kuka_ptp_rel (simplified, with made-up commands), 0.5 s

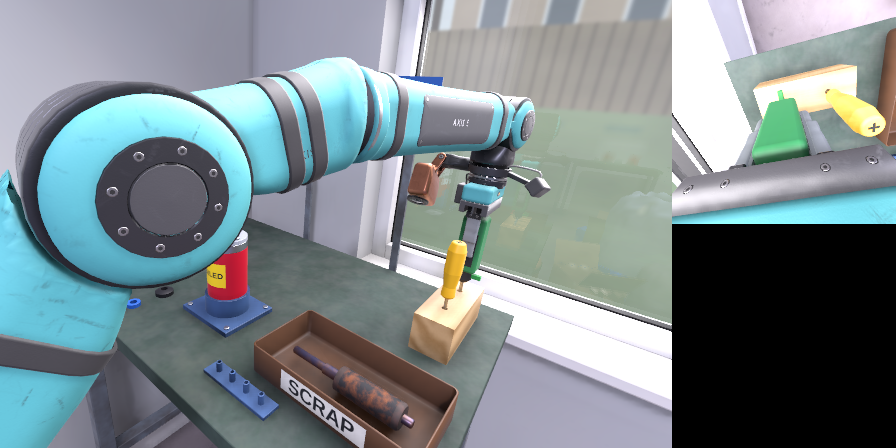R joints -13 32 56 0 92 -101, 945 200 946, -1 0 -100, -91 -41 1, 42. Camera 414 -178 1168, 49 81 -32, 87 -49 9

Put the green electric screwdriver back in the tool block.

PTP_REL {A1 0.01, A2 -0.05, A3 0.04, A4 -0.01, A5 -0.05, A6 -0.01}
GRIP(31.8)
